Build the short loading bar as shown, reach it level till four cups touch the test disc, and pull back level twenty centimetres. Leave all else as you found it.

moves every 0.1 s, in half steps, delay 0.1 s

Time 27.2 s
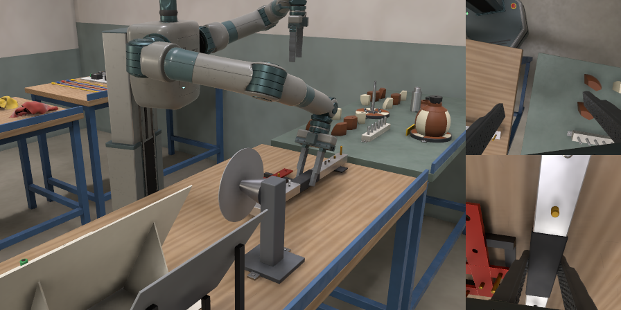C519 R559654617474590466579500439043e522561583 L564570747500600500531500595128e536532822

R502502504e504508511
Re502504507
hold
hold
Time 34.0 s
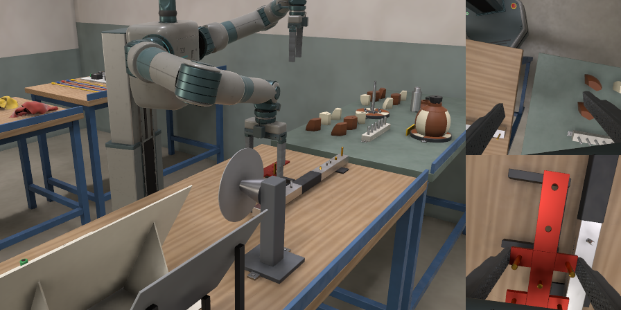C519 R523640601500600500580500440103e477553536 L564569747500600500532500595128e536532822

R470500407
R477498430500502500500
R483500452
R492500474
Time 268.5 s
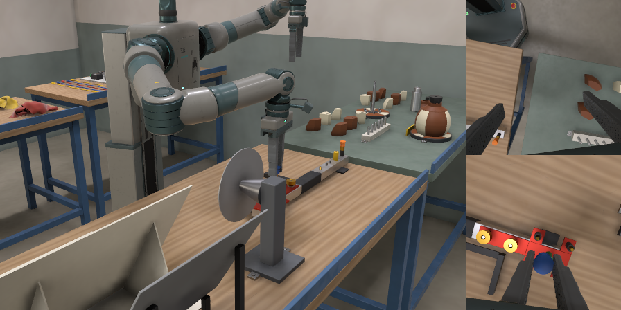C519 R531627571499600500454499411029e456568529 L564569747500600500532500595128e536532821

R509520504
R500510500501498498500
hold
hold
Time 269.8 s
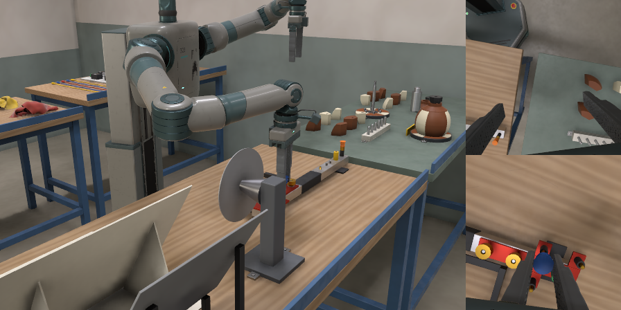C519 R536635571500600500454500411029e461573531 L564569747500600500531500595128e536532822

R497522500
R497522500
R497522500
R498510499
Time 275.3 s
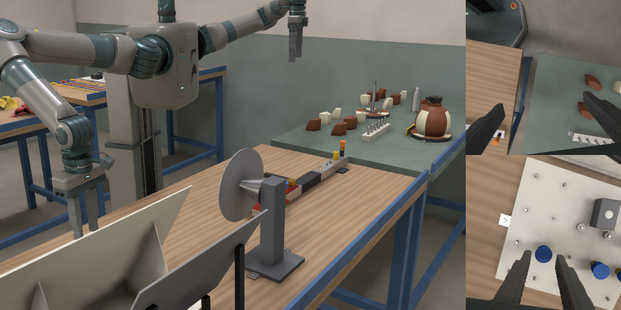C519 R407644511500600500452500412040e352529556 L564569747500600500532500595128e537532821

R499520502
R499534502
R500542500
R500540500
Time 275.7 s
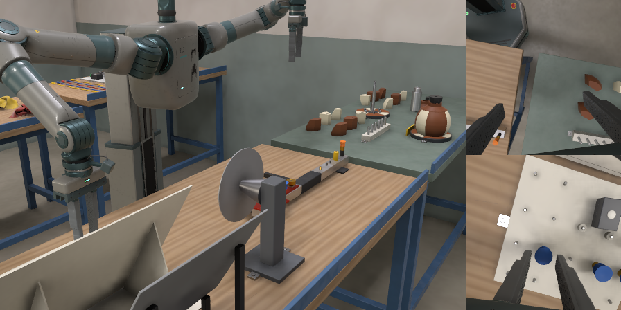C519 R407647511500600500452500412040e353530555 L564569747500600500531500595128e537532821

R499532502
R499520502
R499510502
hold
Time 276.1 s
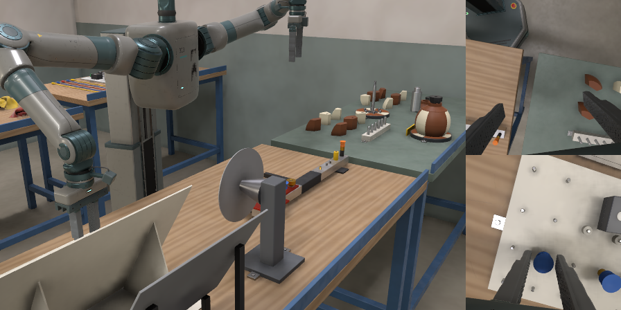C519 R407653511500600500452500412040e355532552 L564569747500600500531500595128e537532821

hold
hold
R499498502500500500460
hold
hold
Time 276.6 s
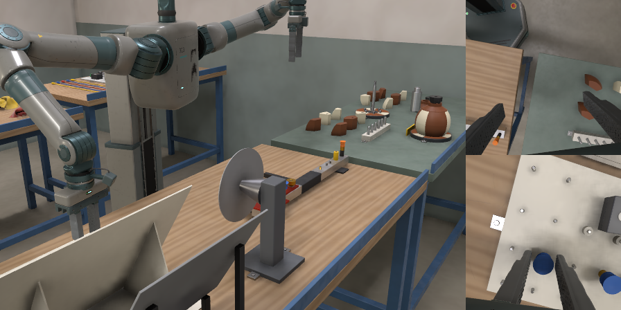C519 R407654511500600500452500412030e356532552 L564569747500600500531500595128e536532821

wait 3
R499480502
R499460502e485488516
R499434502e474482528
R499414504
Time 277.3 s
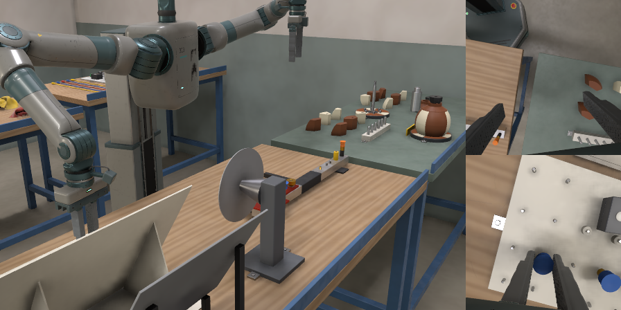C519 R407651511500600500452500412029e355531553 L564569747500600500531500595128e537532821

R504392505
R513382512
R548398533
R585428557500498500500e512484494
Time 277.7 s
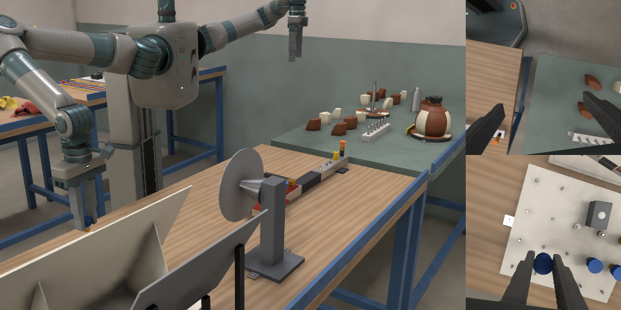C519 R408634512500600500452500412029e351526559 L564569747500600500531500595128e537532821

R615462577e531502468
R629484585e544516451
R631494589e556526439
R633496590
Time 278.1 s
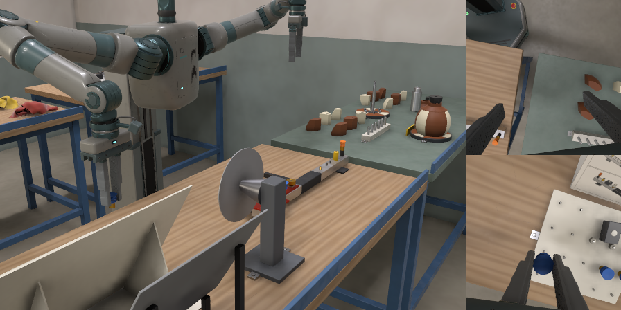C519 R425625523499600499453499412029e355524555 L564569747500600500531500595128e537532821

R633496590
R633496590
R634496591
R634496591
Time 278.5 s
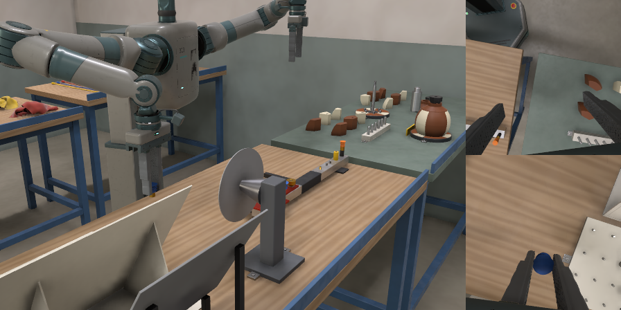C519 R448625538499600499453499412029e368531543 L564569747500600500532500595128e537532821

R634496588
R633496590501498498500
R633496590
R633496590
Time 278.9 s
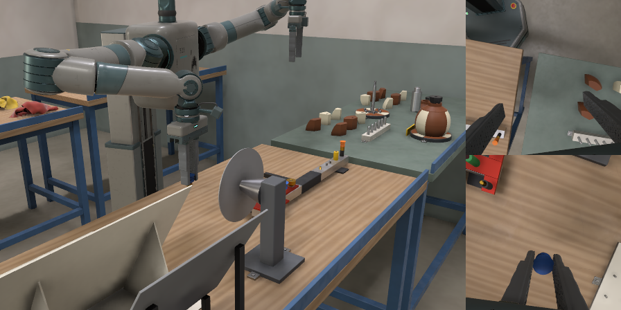C519 R472624553499600500453500412029e391546529 L564569747500600500532500595128e536532821

R634496588e688592476
R633496590e695578494
R633496590
R629498587
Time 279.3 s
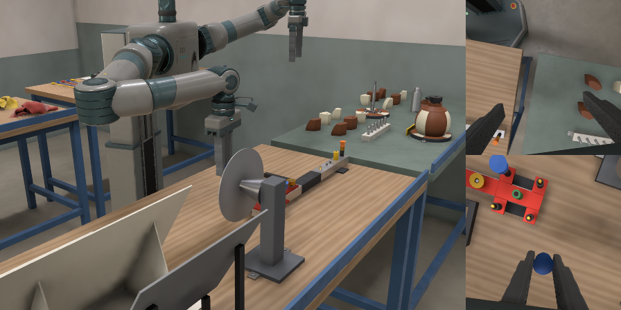C519 R495624568499600500454500411029e423562524 L564569747500600500532500595128e536532821

R612510577
R589526562
R556536539
R528536519
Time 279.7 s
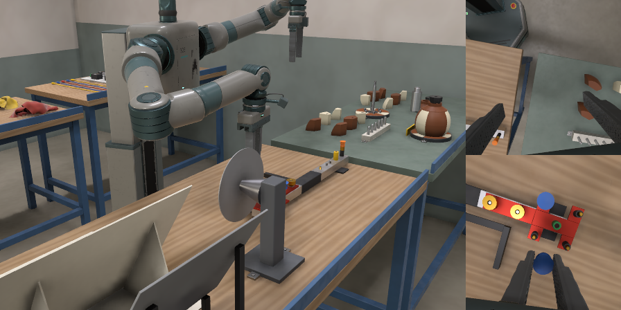C519 R516625581499600500454500411029e451572528 L564570747500600500532500595128e536532822

R508524506
hold
hold
hold
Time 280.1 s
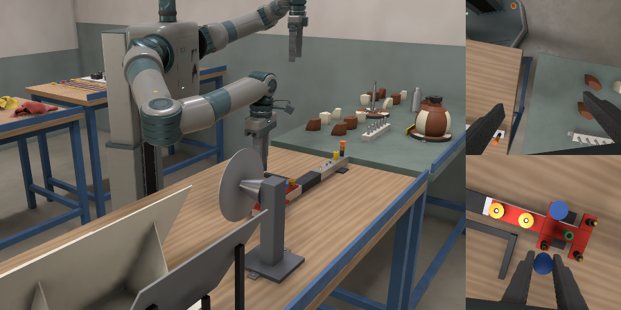C519 R520630584500600500454500411029e455575530 L564569747500600500532500595128e536532822

R504508498
R506516495
R508524493
R506522495
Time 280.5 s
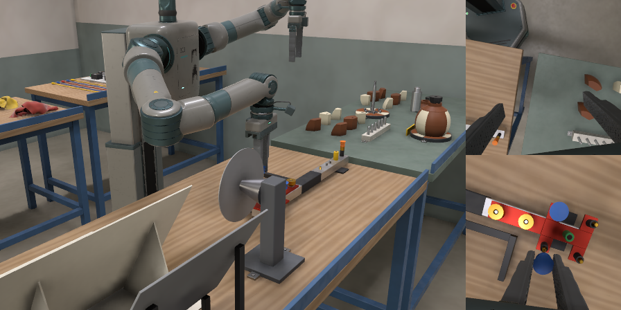C519 R520632583500600500454500411029e455576530 L564569747500600500531500595128e536532822

R501522498
R500520500
R499522502
R499522502
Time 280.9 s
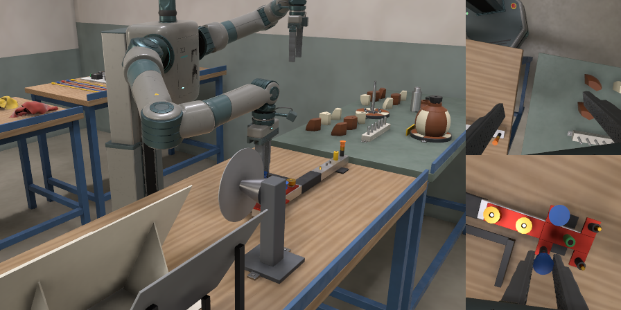C519 R521636583500600500454500411029e455578531 L564569747500600500531500595128e536532822

R497520500
R497516500
hold
hold
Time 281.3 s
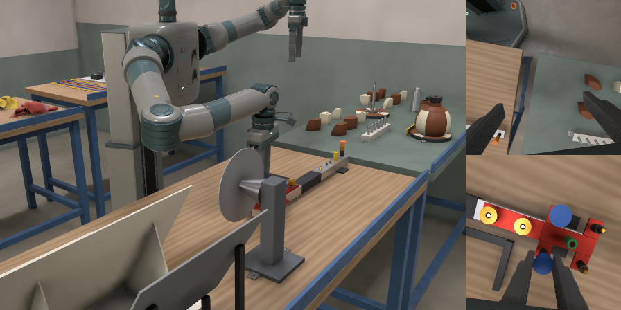C519 R521639583500600500454500411029e454579531 L564569747500600500532500595128e536532822

hold
R497506500
R497502500
R497498500
R497496500
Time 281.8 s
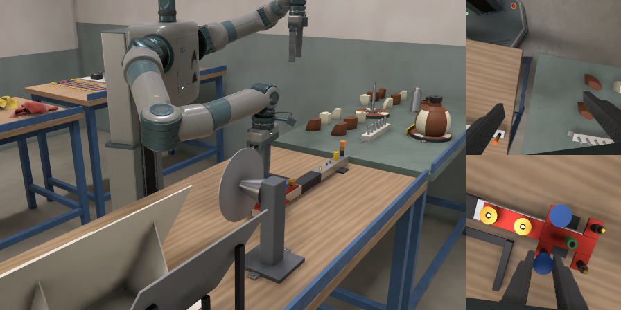C519 R521639583500600500454500411029e454579531 L564569747500600500531500595128e536532821

hold
hold
R499496502500498500522
hold
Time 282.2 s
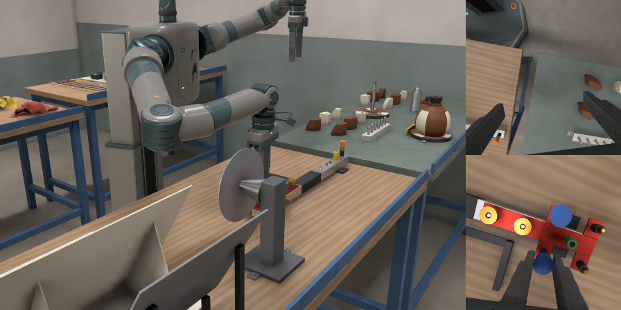C519 R521639583500600500454500411029e454579531 L564569747500600500531500595128e536532822

hold
R498498499
R498496499
R498482499
R497466500
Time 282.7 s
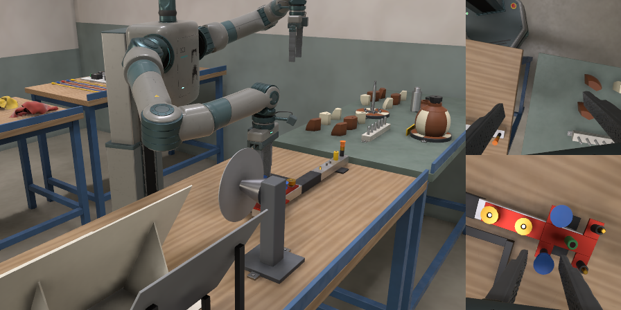C519 R521638583500600500454500411051e454579531 L564569747500600500531500595128e536532822

R497446500
R492434497500500500489
R468434479e475460484
R438444456e432456474
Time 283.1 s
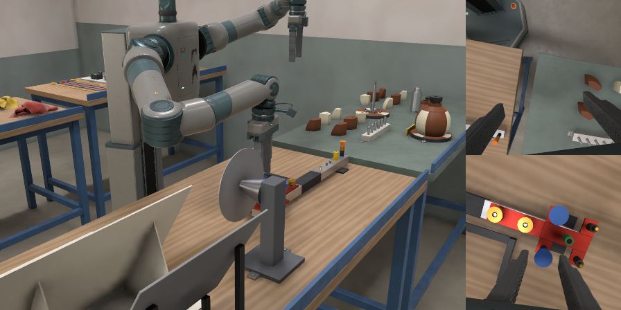C519 R521631582500600500455500411039e455576530 L564569747500600500531500595128e536532822

R405468433500502500500e382452467
R386490419
R375504413
R373510412
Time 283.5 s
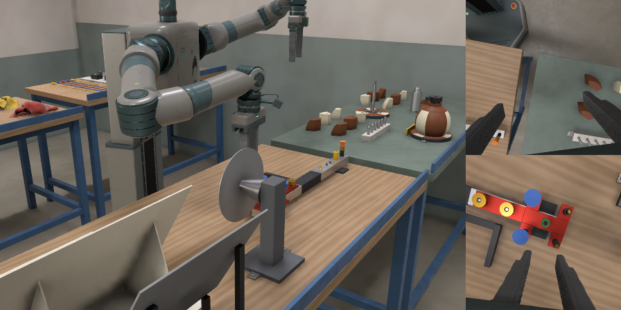C519 R508624573500600500454500411040e438567525 L564569747500600500532500595128e536532822

R373510412
R375510413
R373508412
R373508412
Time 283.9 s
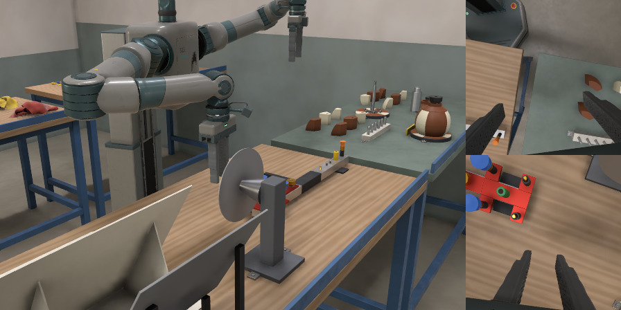C519 R486626558500600500454500411040e408556525 L564569747500600500531500595128e536532822

R375508411e366414549
R375508411e378420556
R376510412e390426560
R373510412e400432563
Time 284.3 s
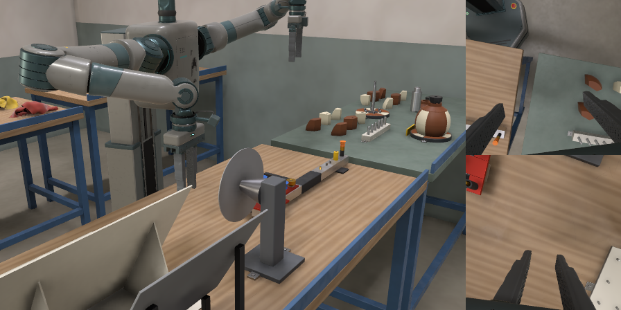C519 R465628542500600500454500411040e383540533 L564569747500600500531500595128e536532821

R373510412
R373508412
R373508412499502502500
R373508412e448472546
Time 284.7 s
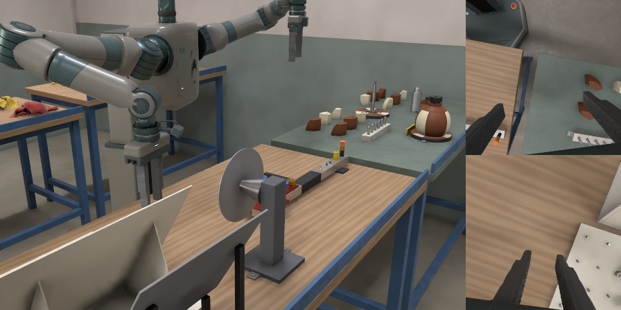C519 R443630527500600500454501411040e367529544 L564569747500600500531500595128e536532821

R373508412
R375510411
R373510412
R373510412e472504524
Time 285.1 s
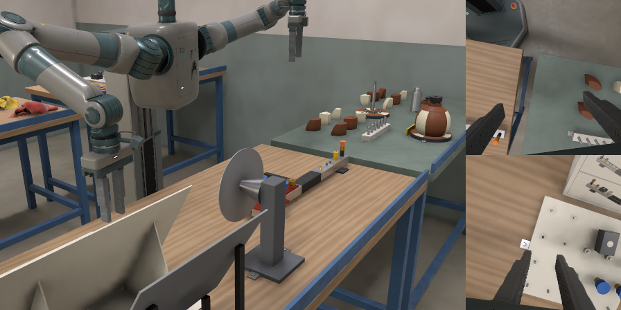C519 R422632512500600501453501412040e359525552 L564569747500600500531500595128e536532821

R375510413e477512518
R380514417e483520510
R402530431e491530498
R426546449e501534488
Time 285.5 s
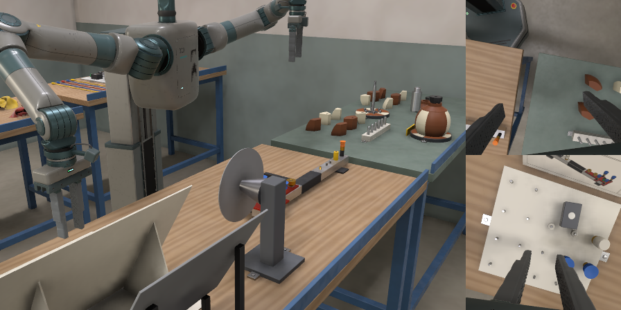C519 R400634496500600501453501412040e354526555 L564569747500600500531500595128e536532821

R457550470e509526484
R480542487e510518487
Re506508492
R499508502
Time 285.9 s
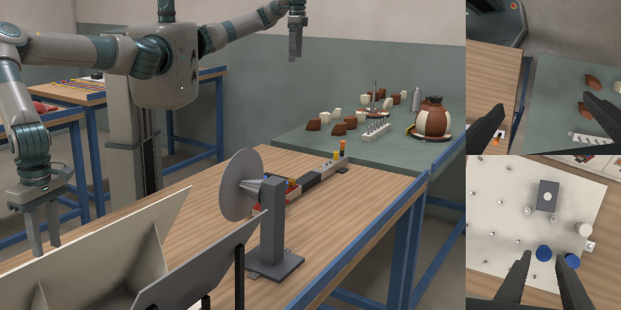C519 R391643489500600501453500412040e355531553 L564569747500600500531500595128e537532821

hold
hold
hold
R499512502
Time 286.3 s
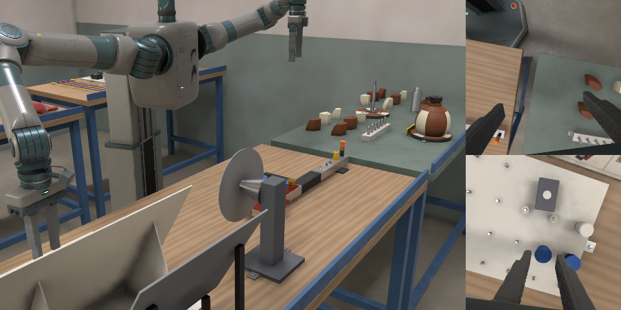C519 R390644489500600500453500412040e355532552 L564569747500600500531500595128e537532821

R499528502
R500540503
R500540500498502499500
R499534502
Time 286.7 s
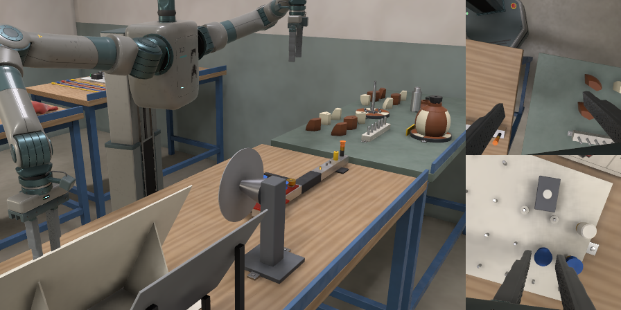C519 R391648489500600500453500412040e356533551 L564569747500600500531500595128e536532821

R499526502
R499514502500500500500
R498506503
hold
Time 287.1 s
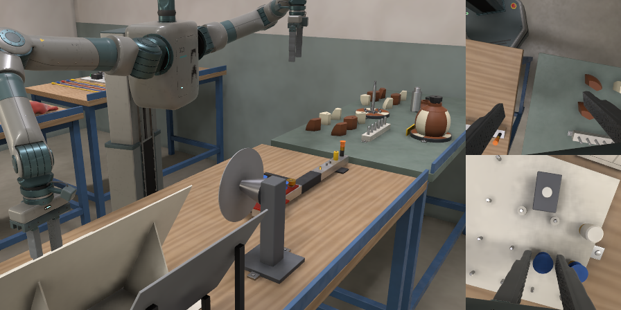C519 R391653489500600500452500412040e358535549 L564569747500600500531500595128e536532821

hold
R500498503500500500460
hold
hold
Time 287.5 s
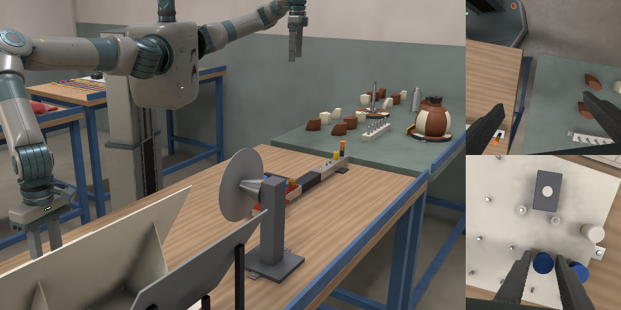C519 R391654489500600500452500412029e358535549 L564569747500600500531500595128e536532821

hold
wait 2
R499480502
R499460502
R497432500e479476524
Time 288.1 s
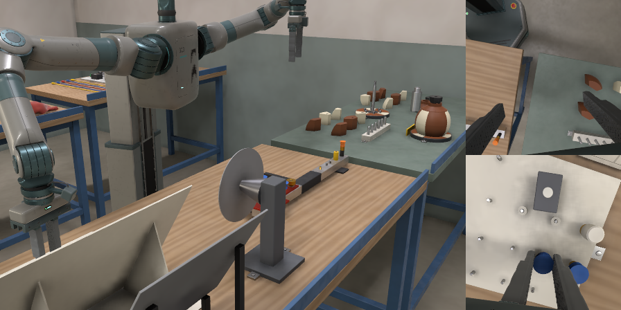C519 R391652489500600500452500412029e358535549 L564569747500600500531500595128e536532821

R498412503e477472528
R504390505
R514380511
R553398530
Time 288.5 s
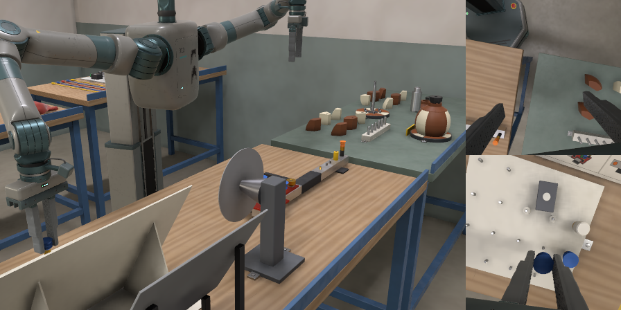C519 R391637489500600500452500412029e354530554 L564569747500600500531500595128e537532821

R590430550e505466506
R624464565501502498500e518480489
R638484573e528492476
R642492577501502498500e538500466
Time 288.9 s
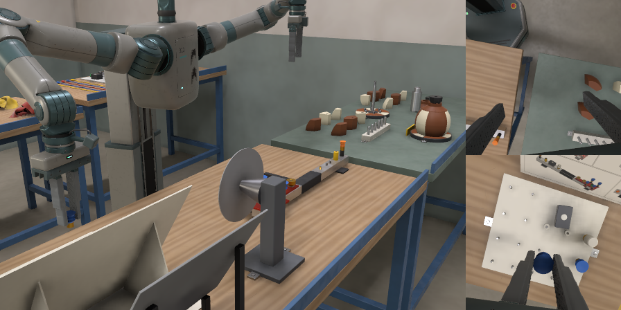C519 R407625497500600499452499412029e355523556 L564569747500600500531500595128e537532821

R641496579501502498500e543510460
R642496577501502498500e550520453
R642496577501502498500e561528446
R642496577501502498500e566540442
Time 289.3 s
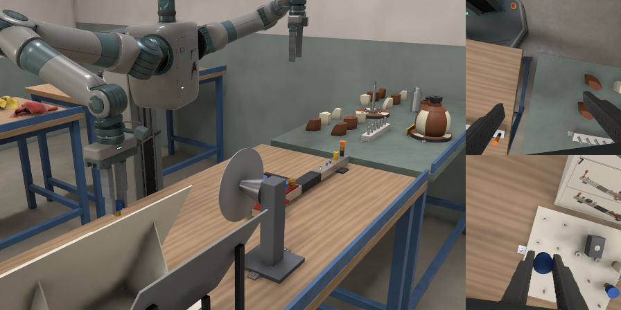C519 R432625510500600500451500413029e362524549 L564569747500600500531500595128e537532821

R642496577
R642496577501502498500
R642496577500502500500
R642496577500504500500
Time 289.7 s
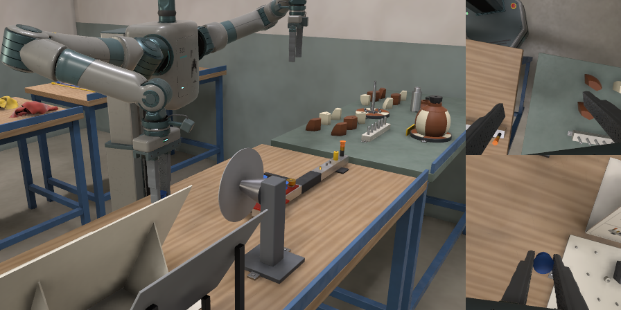C519 R456624523500600500450500414029e374532539 L564569747500600500531500595128e537532821

R642496577
R642496577
R642496577500502497500
R641494576
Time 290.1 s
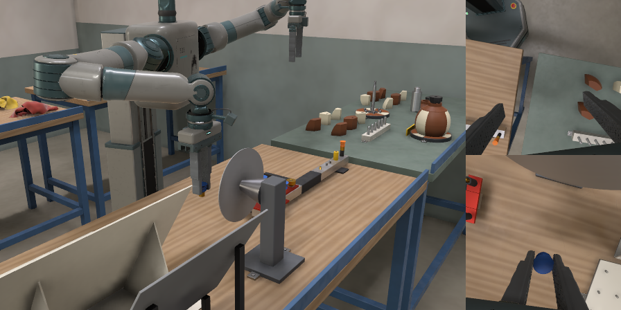C519 R481624536500600500448500414029e394547528 L564569747500600500532500595128e536532821

R641494576e663594483
R641494576500502500500e672582494
R639498575
R624512565
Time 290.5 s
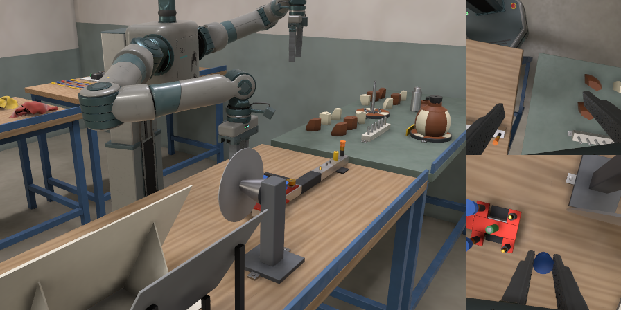C519 R506623549500600500447500415029e421564524 L564569747500600500532500595128e536532821

R598526553498502499500
R559534534
R528534519
R507524508
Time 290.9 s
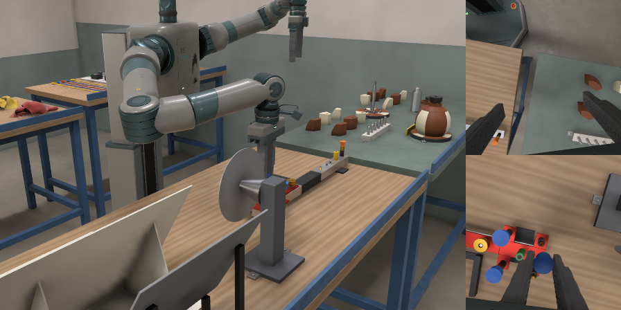C519 R522628557499600500446499416029e443572527 L564569747500600500532500595128e536532821

hold
hold
hold
hold
R505508496
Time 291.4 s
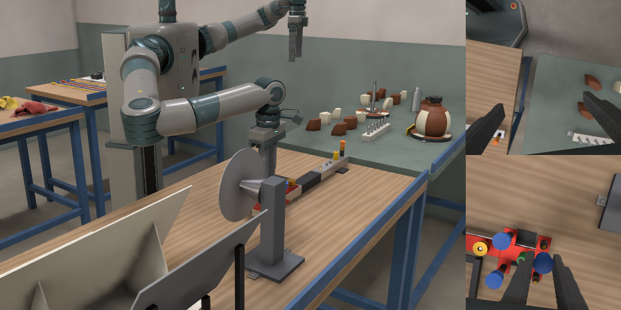C519 R523630558500600500446500416029e444574527 L564569747500600500531500595128e536532822

R509518494
R509526494
R506524495
R502522497
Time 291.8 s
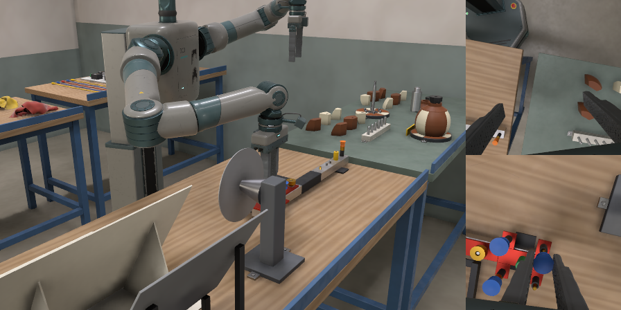C519 R524633557500600500446500416029e445575528 L564569747500600500531500595128e536532822

R500520500
R499522502
R497522500
R497524500
